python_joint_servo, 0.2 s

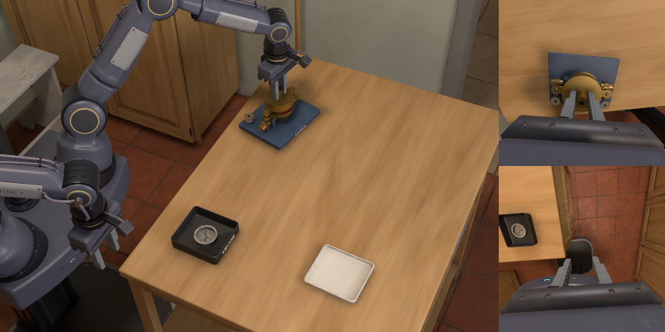R joints -22 10 4 108 -20 71 34, 364 -128 238, 0 0 -100, 0 -100 0, 40. L joints 40 30 -4 74 -13 63 -52, 408 581 113, 0 0 -100, -22 -97 0, 22. Torso joints 509. Base. Camera 1070 -698 1408, -35 57 -74, 89 46 -6
right.servo_j([-0.382, 0.176, 0.070, 1.891, -0.345, 1.246, 0.589])
right.gripper.move(0.040)
left.servo_j([0.702, 0.521, -0.077, 1.284, -0.234, 1.099, -0.908])
left.gripper.move(0.022)
torso.move(0.509)
base.move(0.000, 0.000, 0.000)

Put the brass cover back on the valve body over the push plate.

right.servo_j([-0.382, 0.176, 0.069, 1.892, -0.345, 1.245, 0.589])
left.servo_j([0.704, 0.524, -0.078, 1.290, -0.234, 1.090, -0.909])
left.gripper.move(0.000)
